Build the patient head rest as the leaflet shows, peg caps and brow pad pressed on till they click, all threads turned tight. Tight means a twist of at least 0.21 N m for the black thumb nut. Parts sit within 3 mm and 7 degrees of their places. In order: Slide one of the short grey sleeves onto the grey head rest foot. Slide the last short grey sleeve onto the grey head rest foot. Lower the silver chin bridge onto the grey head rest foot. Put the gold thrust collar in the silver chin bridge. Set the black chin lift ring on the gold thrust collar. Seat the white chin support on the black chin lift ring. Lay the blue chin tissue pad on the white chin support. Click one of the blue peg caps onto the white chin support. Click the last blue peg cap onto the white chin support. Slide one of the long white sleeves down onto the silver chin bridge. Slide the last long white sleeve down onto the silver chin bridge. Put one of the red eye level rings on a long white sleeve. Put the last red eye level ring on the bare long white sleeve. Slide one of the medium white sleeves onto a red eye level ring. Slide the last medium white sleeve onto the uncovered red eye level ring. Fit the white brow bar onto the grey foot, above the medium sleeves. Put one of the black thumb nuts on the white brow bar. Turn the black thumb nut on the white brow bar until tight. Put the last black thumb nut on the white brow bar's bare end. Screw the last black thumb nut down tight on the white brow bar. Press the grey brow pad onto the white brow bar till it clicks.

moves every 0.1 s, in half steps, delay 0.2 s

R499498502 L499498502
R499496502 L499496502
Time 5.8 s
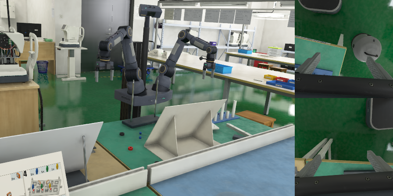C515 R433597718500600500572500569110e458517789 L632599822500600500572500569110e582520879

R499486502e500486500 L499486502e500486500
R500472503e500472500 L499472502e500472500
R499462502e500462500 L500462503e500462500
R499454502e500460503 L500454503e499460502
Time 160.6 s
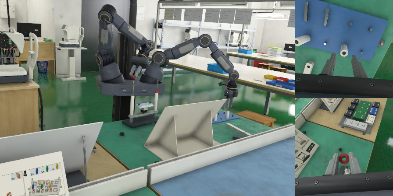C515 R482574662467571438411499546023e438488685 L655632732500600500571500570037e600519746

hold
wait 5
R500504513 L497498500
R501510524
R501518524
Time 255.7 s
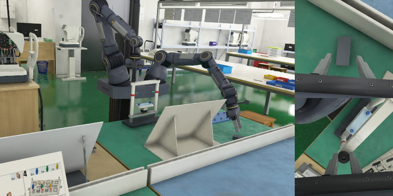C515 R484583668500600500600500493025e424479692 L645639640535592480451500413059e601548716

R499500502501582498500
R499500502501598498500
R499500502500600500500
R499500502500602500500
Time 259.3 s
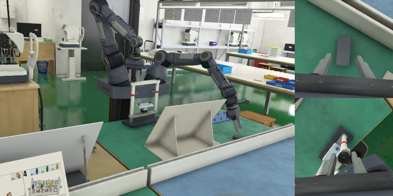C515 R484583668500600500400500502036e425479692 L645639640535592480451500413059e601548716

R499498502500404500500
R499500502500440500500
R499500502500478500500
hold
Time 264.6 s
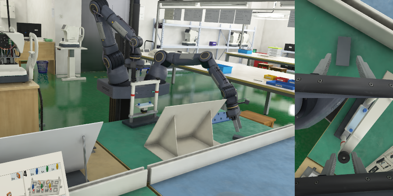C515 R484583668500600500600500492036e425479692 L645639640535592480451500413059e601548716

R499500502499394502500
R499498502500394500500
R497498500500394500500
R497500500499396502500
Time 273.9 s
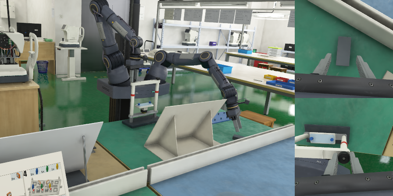C515 R484583668500600500434500425027e425479692 L645639640535592480451500413059e601548716

R499500502500606500500
R499500502500606500500
R499500502500606500500
R499500502500604500500
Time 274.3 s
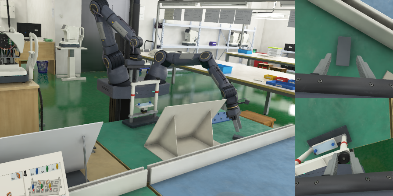C515 R484584668500600500405500469027e425479692 L645639640535592480451500413059e601548716

R499500502500606500500
R499500502500604500500
R499500502500606500500
R499500502498606499500
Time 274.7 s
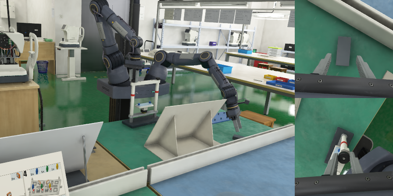C515 R484584668500600500411500546027e425479692 L645639640535592480451500413059e601548716

R499500502498606499500
R499500502500604500500
R500500500498604499500
R500500500498606499500
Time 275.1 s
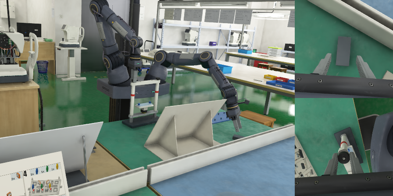C515 R484584668500600500471500596027e425479692 L645639640535592480451500413059e601548716

R500500500498608499500
R500500500498604499500
R500500500498604499500
R500500500498606499500
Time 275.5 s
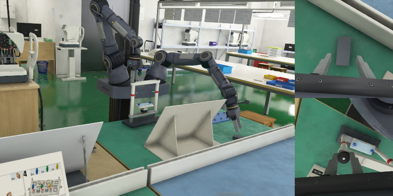C515 R484584668500600500549500587027e425479692 L645639640535591480451500413059e601548716

R498500499498606499500
R498500499498606499500
R498498499500606500500
R498498499500608500500
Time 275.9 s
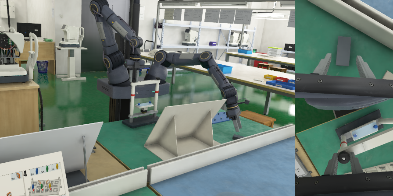C515 R484584668500600500596500527027e425479692 L645639640535592480451500413059e601548716

R497498500498606499500
R497498500498606499500
R497498500500604500500
R497498500500606500510
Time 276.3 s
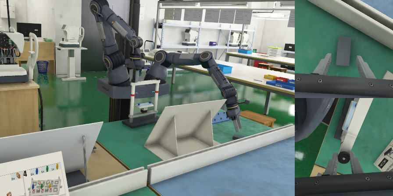C515 R484584668500600500586500449027e425479692 L645639640535592480451500413059e601548716

R497498500500604500509
R497498500500598500500
R497498500500560500500
R499498502500514500500
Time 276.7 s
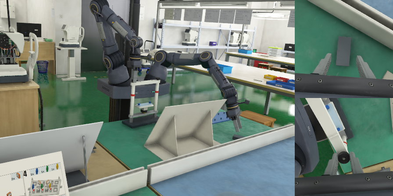C515 R484584668500600500524500403027e425478692 L645639640535592480451500413059e601548716

R499500502500460500500
R499500502500416500500
R499500502498398499500
R499498502498394499500
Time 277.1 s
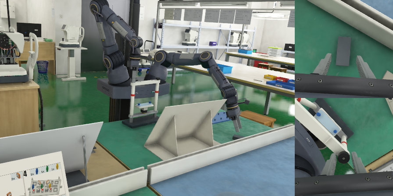C515 R484584668500600500511500401036e425478692 L645639640535592480451500413059e601548716

R499498502500394500500
R499500502500396500500
R499500502499396502500
R499498502499396502500
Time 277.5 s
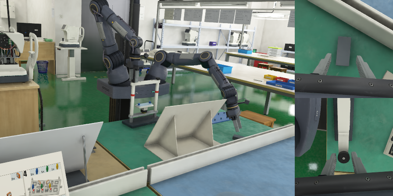C515 R484584668500600500578500438036e425478692 L645639640535592480451500413059e601548716

R499498502500392500500
R499500502500394500500
R499500502500396500500
R499498502500394500500
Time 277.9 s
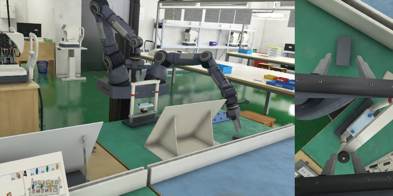C515 R484584668500600500599500513036e425479692 L645639640535592480451500413059e601548716

R497498500500396500500
R496500502499396502500
R497500503499394502500
R499498502500394500500
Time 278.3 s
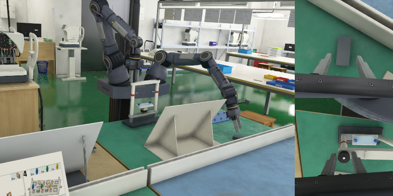C515 R484584668500600500561500579036e425479692 L645639640535592480451500413059e601548716

R499498502500394500500
R499500502500394500500
R499500502500394500500
R499498502498392499500
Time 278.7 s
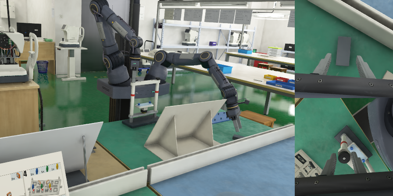C515 R484584668500600500485500599036e425479692 L645639640535592480451500413059e601548716

R499498502498396499500
R499500502500396500500
R499500502499394502500
R499498502499394502500
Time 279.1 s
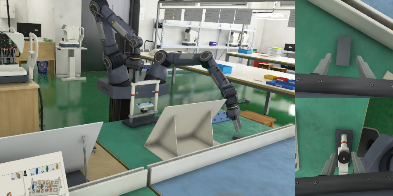C515 R484584668500600500419500559036e425479692 L645639640535592480451500413059e601548716

R499498502500394500500
R499500502500396500500
R497500500500396500500
R499500502500400500464
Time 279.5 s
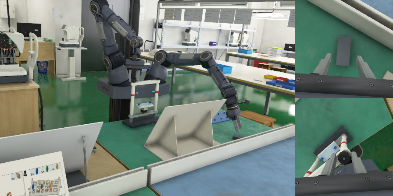C515 R484584668500600500402500483036e425479692 L645639640535592480451500413059e601548716

R499500502500438500500
hold
hold
R497500500500500500500
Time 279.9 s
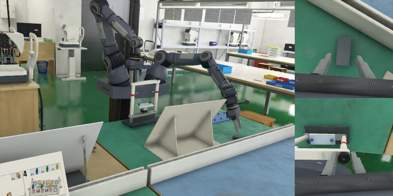C515 R484584668500600500433500426028e425479691 L645639640535592480451500413059e601548716

hold
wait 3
R497500500500544500500
R496500502500590500500
R497500503500606500500
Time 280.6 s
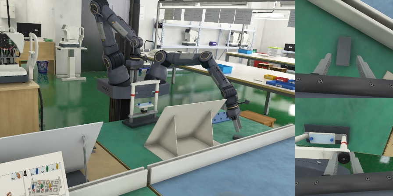C515 R484584668500600500434500425027e425479691 L645639640535592480451500413059e601548716

R499500502500606500500
R499500502498606499500
R499500502498606499500
R499500502501606498500
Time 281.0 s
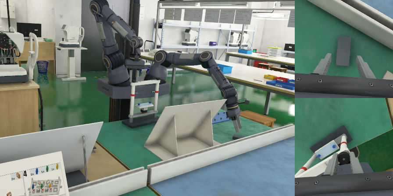C515 R484584668500600500401500488027e425479691 L645639640535592480451500413059e601548716

R499500502501604498500
R499500502498608499500
R499500502498606499500
R499500502498606499500
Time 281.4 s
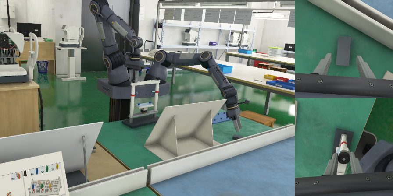C515 R484584668500600500422500562027e425479691 L645639640535592480451500413059e601548716

R500500500498606499500
R500500500498606499500
R500498500498604499500
R500498500498606499500
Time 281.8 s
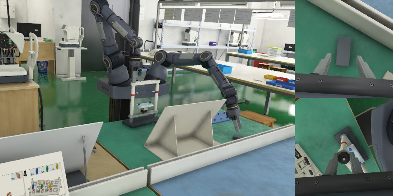C515 R484584668500600500491500600027e425479692 L645639640535592480451500413059e601548716

R500498500498606499500
R500498500498604499500
R500498500498604499500
R500498500498606499500
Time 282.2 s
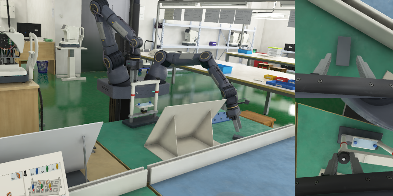C515 R484584668500600500565500576027e425479692 L645639640535592480451500413059e601548716

R498498499498608499500
R498498499498606499500
R498498499498604499500
R498498499500606500500
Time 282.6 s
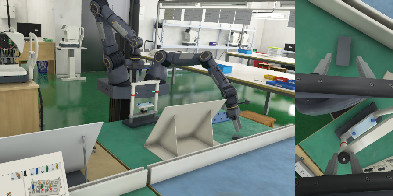C515 R484584668500600500600500506027e425478692 L645639640535592480451500413059e601548716

R498498499500604500500
R498498499500604500500
R498498499500608500510
R497498500500608500509
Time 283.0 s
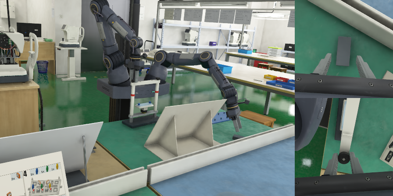C515 R484584668500600500575500434027e426478692 L645639640535592480451500413059e601548716

R497498500500596500500
R497498500500562500500
R497498500500514500500
R499498502500458500500
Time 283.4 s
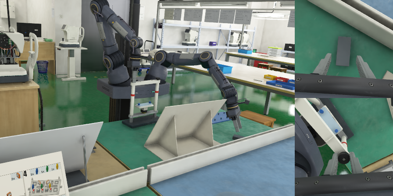C515 R484584668500600500507500400031e426478692 L645639640535592480451500413059e601548716

R499500502500414500500
R497500503500396500500
R497500503500390500500
R499498502498392499500
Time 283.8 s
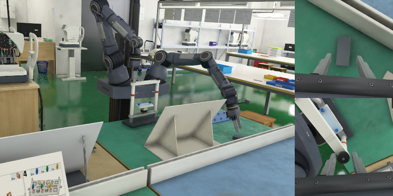C515 R484584668500600500529500404037e426478692 L645639640535592480451500413059e601548716

R499498502498392499500
R499500502500390500500
R499500502499392502500
R499498502499392502500
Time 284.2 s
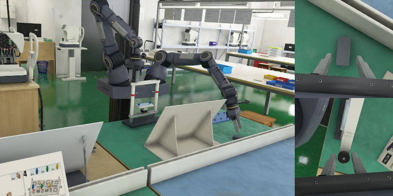C515 R484584668501600500590499456036e425478692 L645639640535592480451500413059e601548716

R499498502500392500500
R497500500500392500500
R497500500500392500500
R499498502500394500500
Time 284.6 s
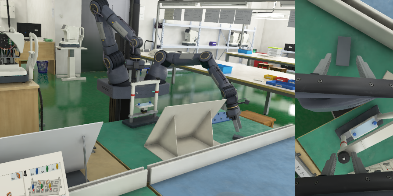C515 R484584668500600500593500536036e425478692 L645639640535592480451500413059e601548716

R499498502500394500500
R499500502499392502500
R499500502499394502500
R499498502500392500500
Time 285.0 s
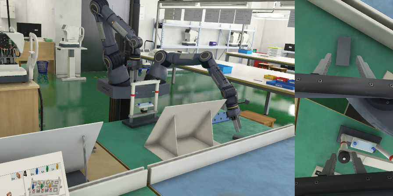C515 R484584668500600500537500593036e425479692 L645639640535592480451500413059e601548716

R499498502500392500500
R499500502498392499500
R499500502500398500464
R499500502500438500500
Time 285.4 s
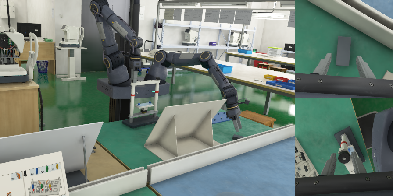C515 R484584668500600500459500591036e425479691 L645639640535592480451500413059e601548716

R499500502500478500500
hold
hold
hold
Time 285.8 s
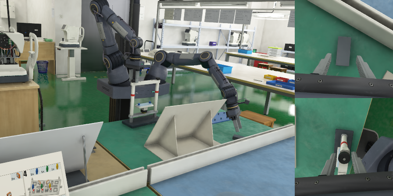C515 R484584668500600500421500561032e425479691 L645639640535592480451500413059e601548716

hold
hold
R499500502498542499500
R499500502498582499500
R499500502498596499500
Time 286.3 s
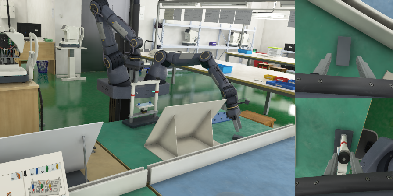C515 R484584668500600500423500564027e426479691 L645639640535592480451500413059e601548716

R499500502498598499500
R499500502498596499500
R500500500498598499500
R500500500500598500500
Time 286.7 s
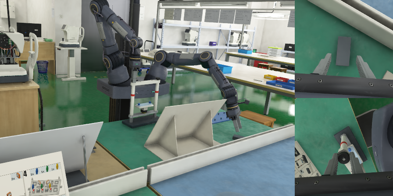C515 R484584668500600500485500599027e425479691 L645639640535592480451500413059e601548716

R500500500500598500500
R500500500498598499500
R500500500500598500500
R500498500500598500500
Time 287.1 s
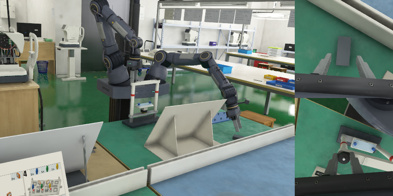C515 R484584668500600500555500584027e426478691 L645639640535591480451500413059e601548716

R498498499500598500500
R498498499500598500500
R498498499500600500500
R498498499500598500500
